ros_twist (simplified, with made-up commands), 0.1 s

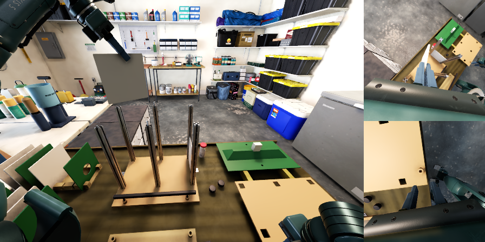R 284 -206 109, 1 0 -100, -89 -46 -1, 34. L 499 371 549, 45 -35 -82, -61 -79 1, 3. Base. Head 19 31. Camera 115 30 571, 81 28 -51, 33 -94 0

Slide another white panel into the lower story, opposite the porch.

right_twist: {linear: {x: 0.000, y: 0.000, z: 0.000}, angular: {x: 0.00, y: 0.00, z: 0.00}}
right_gripper: {position: 0.034}
left_twist: {linear: {x: 0.113, y: -0.213, z: 0.001}, angular: {x: 0.05, y: 0.02, z: -0.69}}
left_gripper: {position: 0.000}
cmd_vel: {linear: {x: 0.000, y: 0.000}, angular: {z: 0.00}}
head: {pan: 0.00, tilt: 0.00}
